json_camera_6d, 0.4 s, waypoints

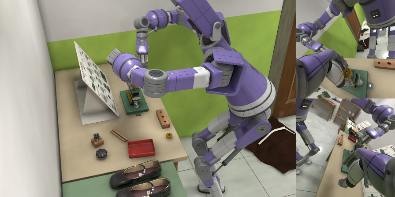R -17 -200 1979, 3 80 59, -2 60 -80, 49, tips 15 15 124, 24 79 126, 7 79 126, -10 40 66. L -67 -70 1770, 3 81 59, -58 49 -65, 39, tips 15 -20 125, 24 -74 125, 7 -74 125, -10 -40 66. Base. Camera 1155, -3 -80 -59
{"right": {"position": [-0.017, -0.200, 1.979], "rotation": [0.999, -0.017, -0.032, -0.016, 0.595, -0.803], "gripper": 0.049, "thumb": [0.015, 0.015, 0.124], "index": [0.024, 0.079, 0.126], "middle": [0.007, 0.079, 0.126], "ring": [-0.010, 0.040, 0.066]}, "left": {"position": [-0.067, -0.070, 1.770], "rotation": [0.816, 0.320, -0.480, -0.577, 0.491, -0.653], "gripper": 0.039, "thumb": [0.015, -0.020, 0.125], "index": [0.024, -0.074, 0.125], "middle": [0.007, -0.074, 0.125], "ring": [-0.010, -0.040, 0.066]}, "base": [0.000, 0.000, 0.000]}

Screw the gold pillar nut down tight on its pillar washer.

{"right": {"position": [-0.017, -0.199, 1.980], "rotation": [0.999, -0.017, -0.033, -0.016, 0.596, -0.803], "gripper": 0.049, "thumb": [0.015, 0.015, 0.124], "index": [0.024, 0.079, 0.126], "middle": [0.007, 0.080, 0.126], "ring": [-0.010, 0.040, 0.065]}, "left": {"position": [-0.066, -0.070, 1.771], "rotation": [0.979, -0.146, 0.141, 0.200, 0.576, -0.793], "gripper": 0.039, "thumb": [0.015, -0.020, 0.125], "index": [0.024, -0.074, 0.125], "middle": [0.007, -0.074, 0.125], "ring": [-0.010, -0.040, 0.066]}, "base": [0.000, 0.000, 0.000]}
